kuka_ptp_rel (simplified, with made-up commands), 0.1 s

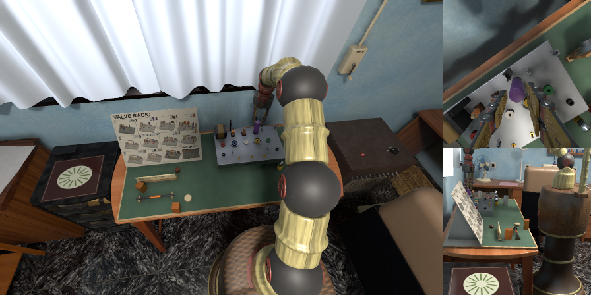R joints 16 37 23 66 0 53 -158, 721 -194 170, 1 0 -100, -62 -78 -1, 37. Torso joints 263. Base. Camera 51 172 959, 56 -13 -82, -23 -97 0

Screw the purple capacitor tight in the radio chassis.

PTP_REL {A1 -0.04, A2 0.00, A3 -0.01, A4 0.00, A5 -0.33, A6 0.04, A7 -0.31}
